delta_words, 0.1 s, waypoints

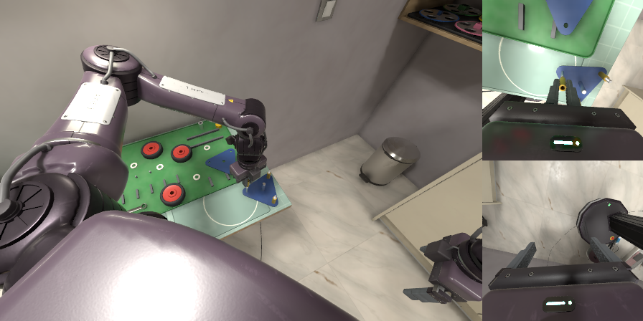R 406 500 49, -1 100 0, -70 0 -71, 110. L 21 588 333, 0 100 0, 83 0 55, 13. Base. Head 30 54. Camera 1471, 0 81 59, 100 0 0

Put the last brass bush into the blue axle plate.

R right 1 tipaway 0 L down 4 tipaway 0 close 13 B500500500 E500500
